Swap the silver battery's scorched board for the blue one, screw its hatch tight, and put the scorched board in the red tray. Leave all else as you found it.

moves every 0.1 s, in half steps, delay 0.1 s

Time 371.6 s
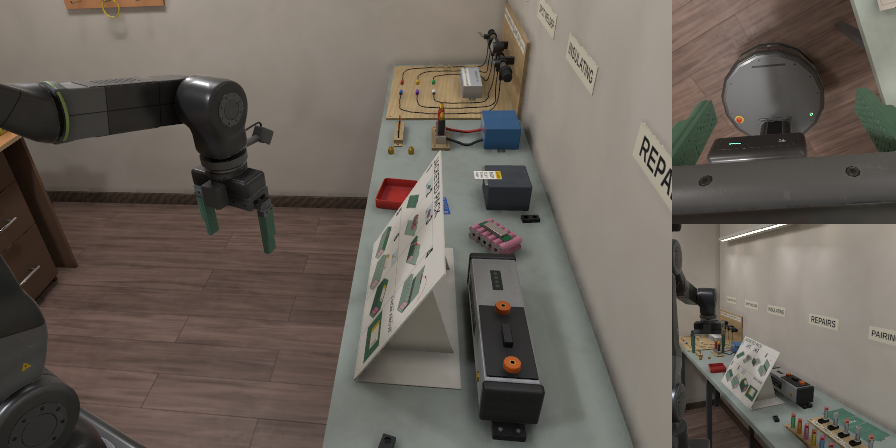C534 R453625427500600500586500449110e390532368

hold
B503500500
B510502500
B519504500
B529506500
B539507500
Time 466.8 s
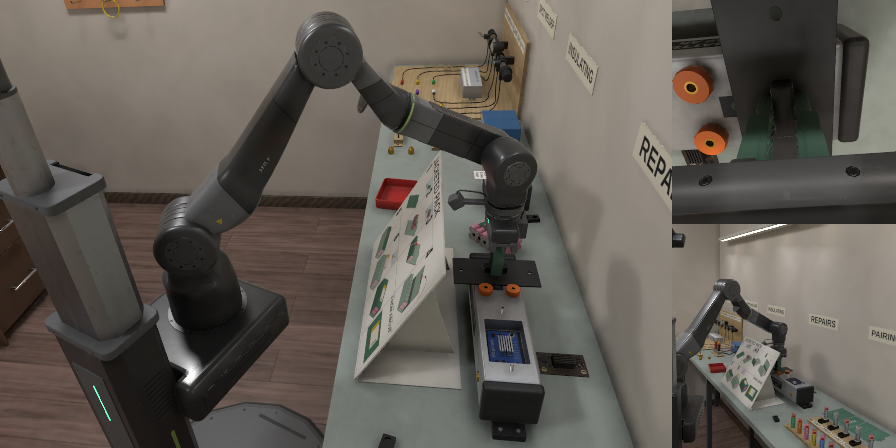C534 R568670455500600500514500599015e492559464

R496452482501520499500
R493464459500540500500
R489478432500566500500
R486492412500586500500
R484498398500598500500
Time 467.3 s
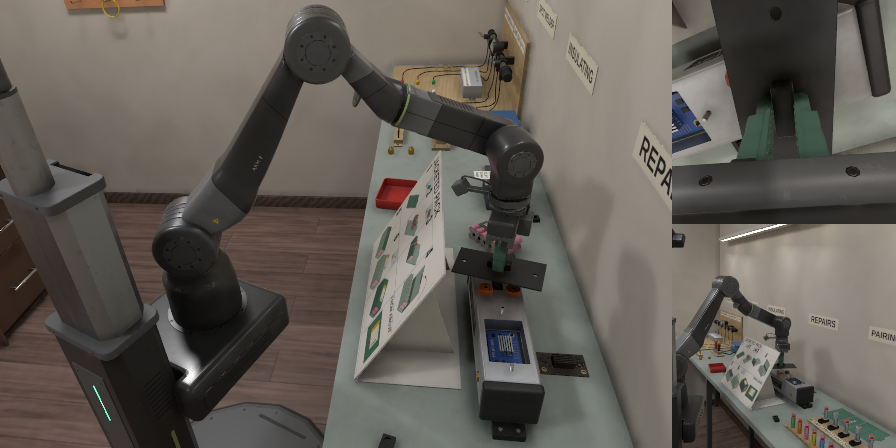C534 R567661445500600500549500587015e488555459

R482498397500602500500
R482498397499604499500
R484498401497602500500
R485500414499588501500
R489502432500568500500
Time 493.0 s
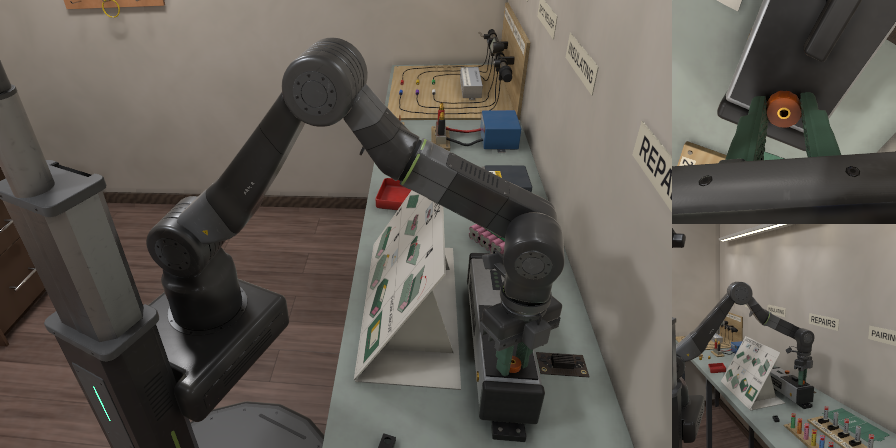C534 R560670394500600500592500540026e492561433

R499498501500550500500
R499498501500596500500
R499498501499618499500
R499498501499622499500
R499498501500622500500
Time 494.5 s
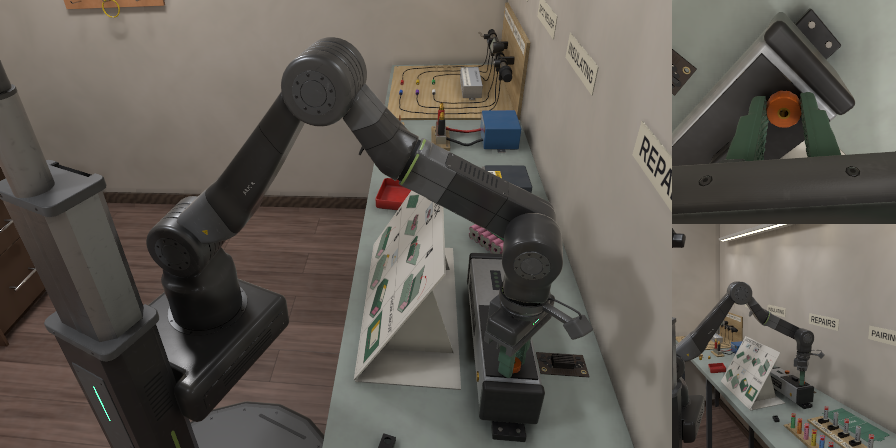C534 R560670394500600500426500433026e492561433

R497498500500622500500
R497498500500622500500
R497498500500622500500
R497498500500622500500
R497498500500624500500
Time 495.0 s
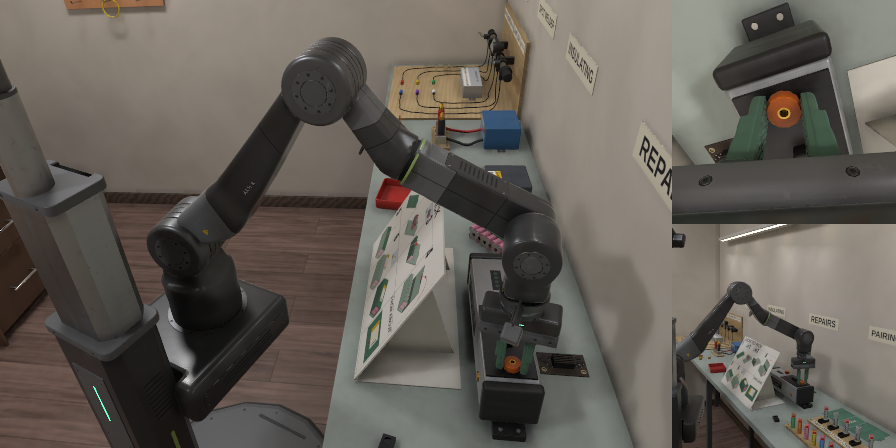C534 R560670394500600500412500548026e491561433

R497498500500624500500
R497498500500614500510
R497498500500572500508
R497498500500528500500
hold
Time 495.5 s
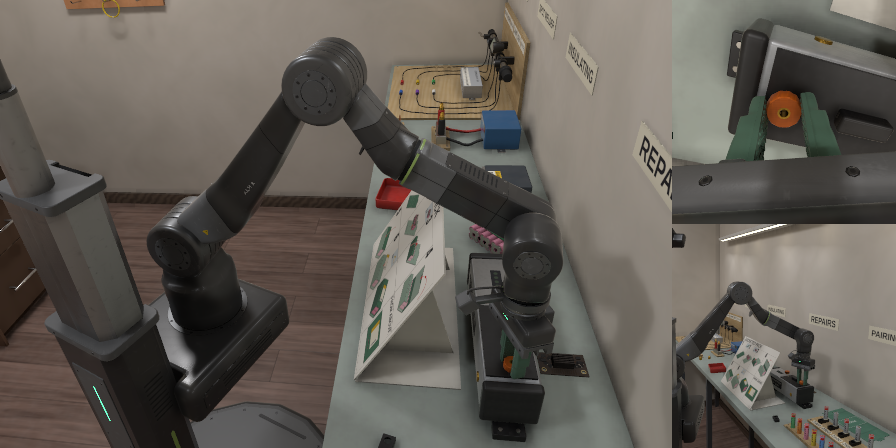C534 R560670394500600500482500598026e492561433

hold
hold
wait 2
R499498501500450500500
R499498501500400500500
R499500501500380500500
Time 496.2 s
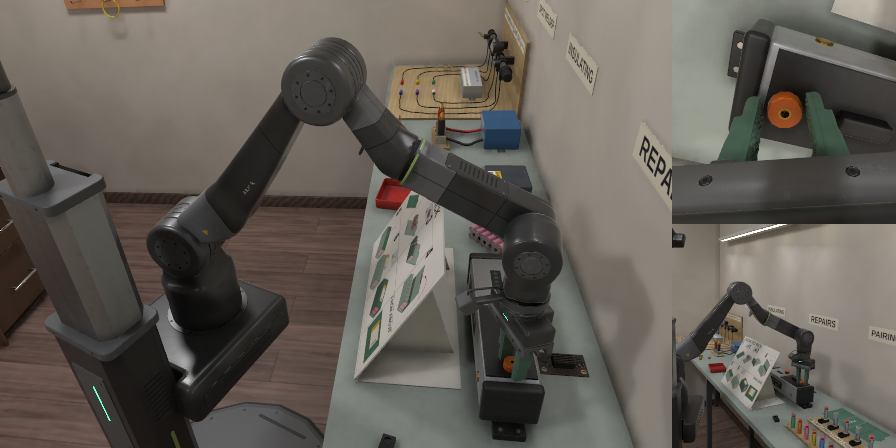C534 R560670394500600500469500595034e492561433

R499500501500378500500
R499498501500378500500
R499498501500378500500
R499498501500376500500
R499500501500376500500
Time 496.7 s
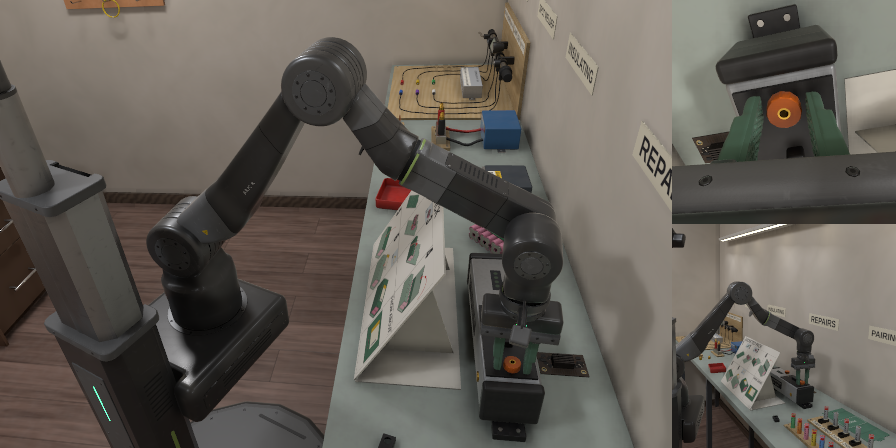C534 R560670394500600500401500515034e492561433

R499498501500378500500
R497498500500378500500
R497498500500378500500
R499500501500378500500
R499500501500378500500
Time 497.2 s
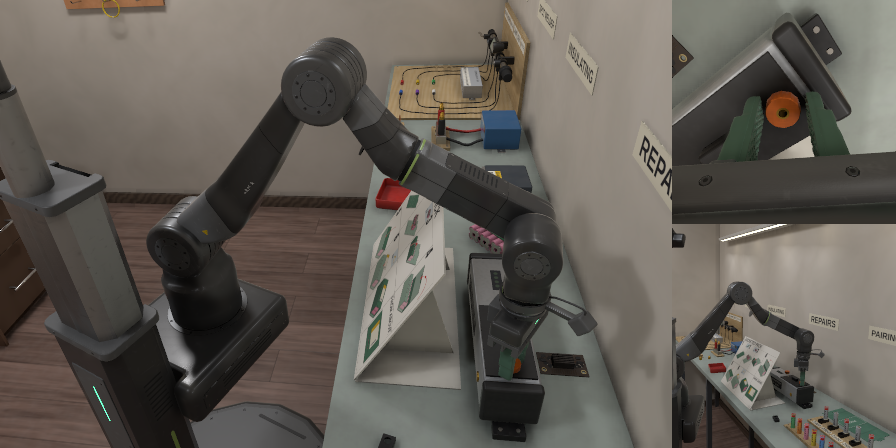C534 R559670394500600500444500417034e492561433

R499498501500378500500
R499498501499378499500
R499498501499376499500
R499498501500376500500
R499498501499378501500
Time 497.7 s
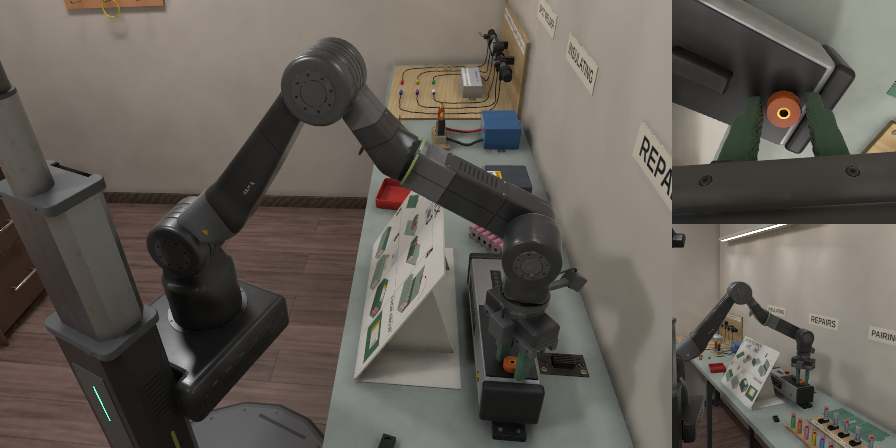C534 R560670394500600500550500414034e491561433

R499500501500378500500
R499498501500378500500
R497498500500378500500
R499498501500378500500
R499498501500378500500
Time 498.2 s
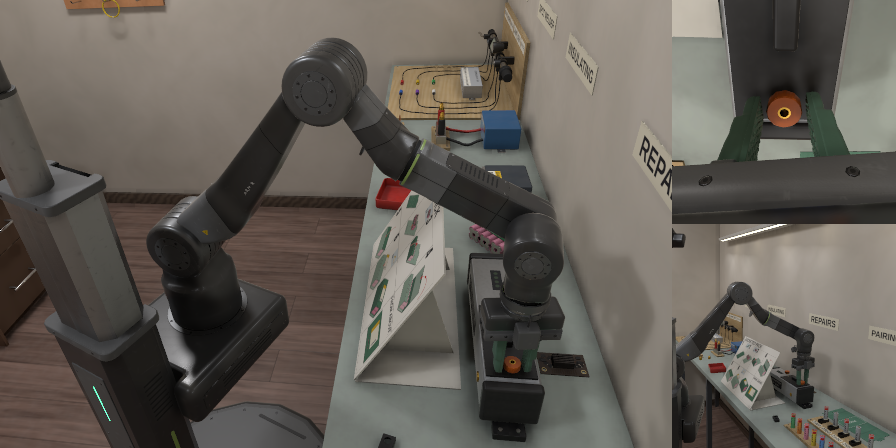C534 R560670394500600500600500508034e492561433

R499500501500386500466
R499500501500426500500
hold
hold
R497498500500508500500
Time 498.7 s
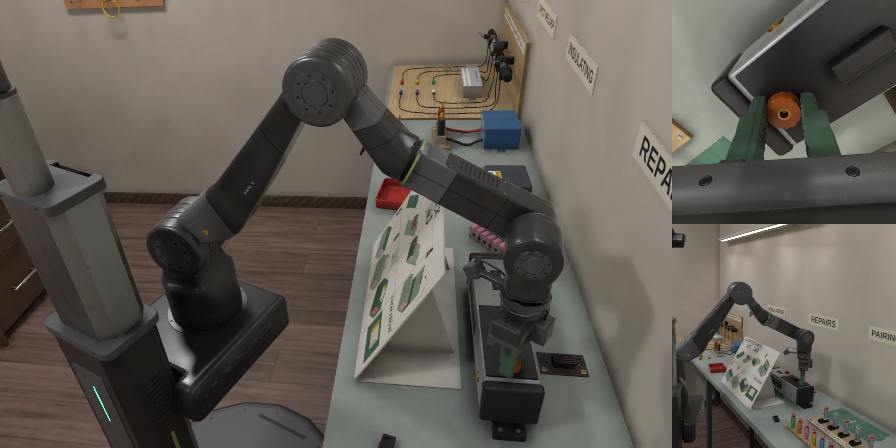C534 R560670394499600500566500575025e492561433

R497498500499550499500
R497498500499596499500
R497498500500618500500
R497498500500622500500
R497498500500622500500
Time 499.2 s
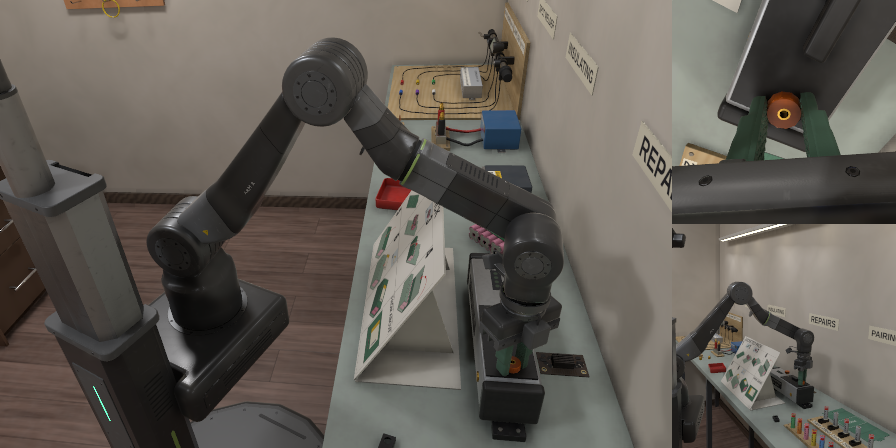C534 R560670394500600500596501528025e492561433

R497498500499622499500
R497498500499624499500
R497498500499624499500
R497498500499622499500
R497498500500622500500
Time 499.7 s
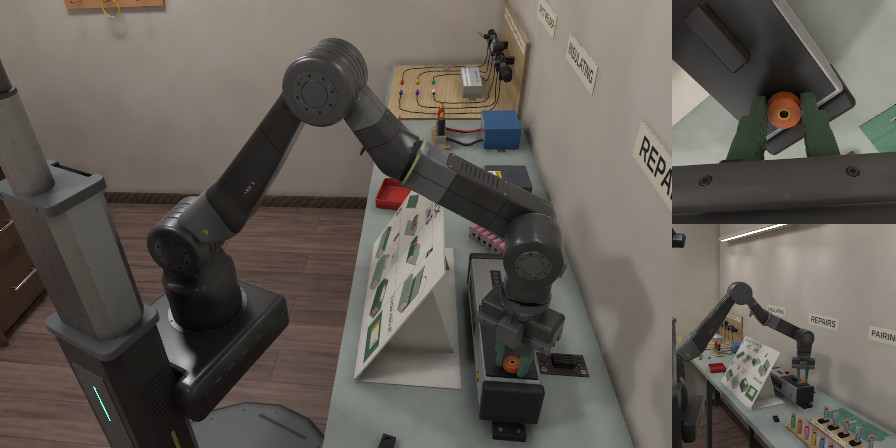C534 R560670394500600500566500425025e492561433

R497498500500622500500
R497498500499622499500
R497498500500624500500
R497498500500624500500
R497498500500622500500
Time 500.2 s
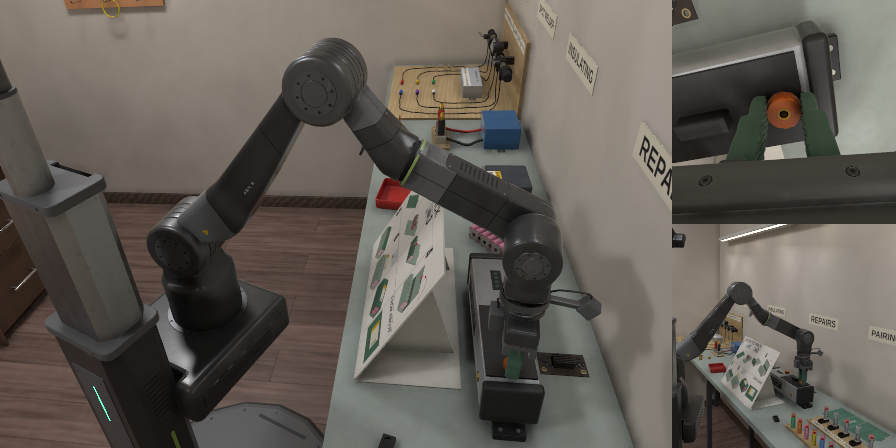C534 R560670394500600500462500408025e492561433

R497498500500622500500
R497498500500622500500
R497498500500622500500
R499498501500624500500
R499498501500624500500
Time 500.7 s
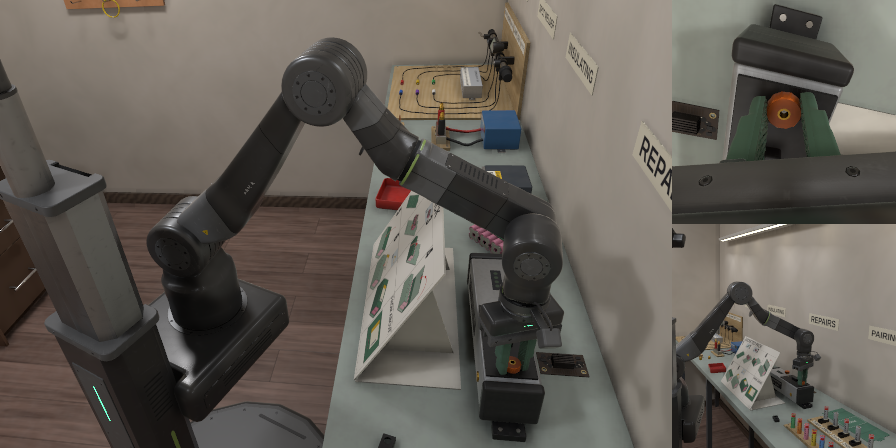C534 R560670394500600500400500494025e492561433

R499498501500622500500
R499498501500622500500
R499498501500624500500
R499498501500618500500
R497498500500578500500
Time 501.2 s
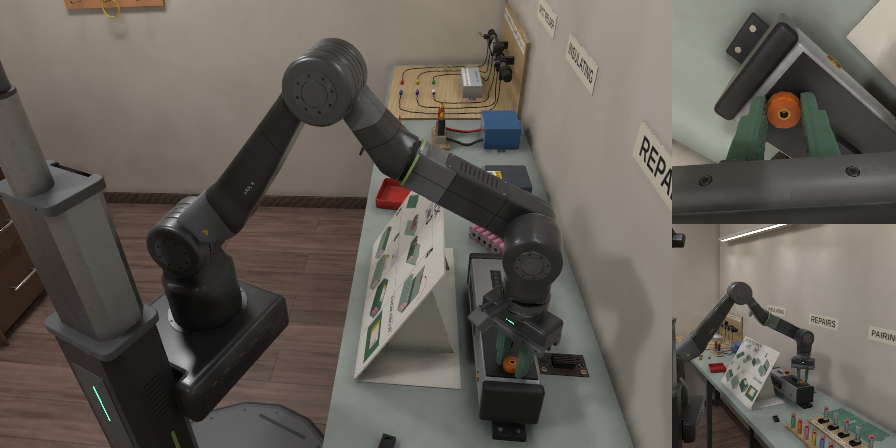C534 R560670394500600500450500586026e492561433

hold
hold
hold
R499498501500530500500
R499498501500554500500
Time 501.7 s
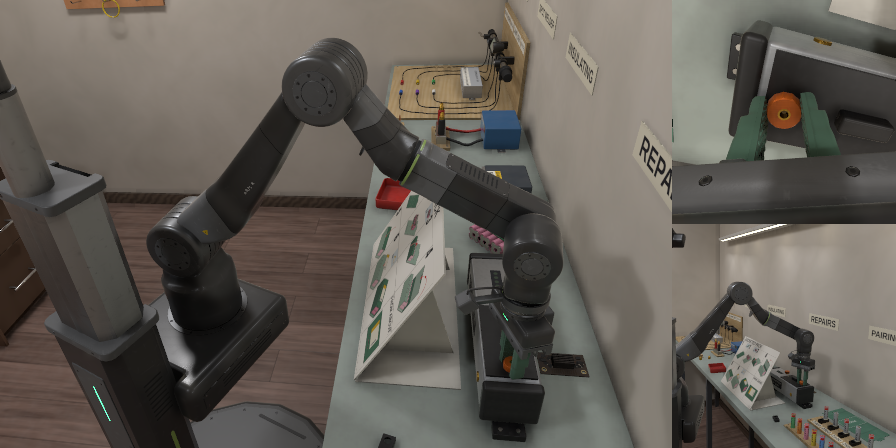C534 R559670394500600500481500598025e492561433

R500498500500544500500
hold
hold
R499498501499504499500
hold
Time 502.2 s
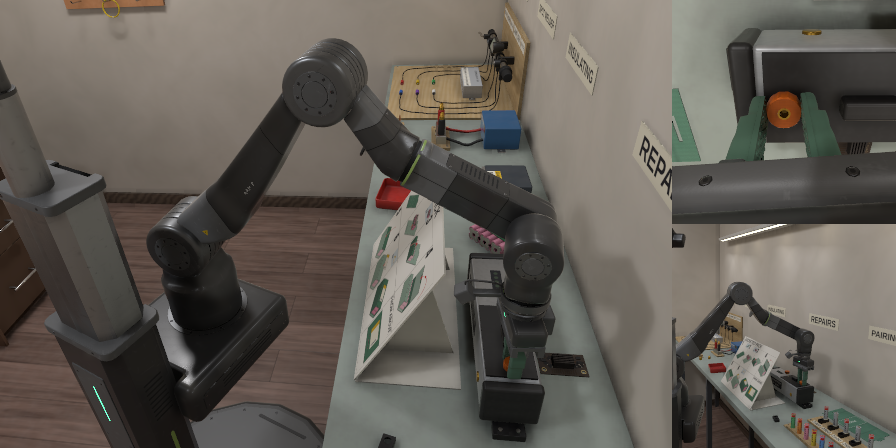C534 R560670394499600500506500600026e492562433

hold
R499498501500502500512
hold
hold
hold
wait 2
